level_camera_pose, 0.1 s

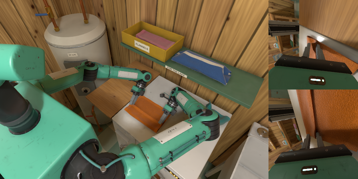R 145 870 490, -52 68 -53, 42 74 53, 22. L -40 866 639, -45 68 -58, 46 73 50, 22. Base. Camera 899, -2 75 66, 100 3 0
R536718373448568447542574553022 L490716410455568442546573550022 B500500500

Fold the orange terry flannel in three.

R538717374451571450545570555022 L492716411457572445548569553022
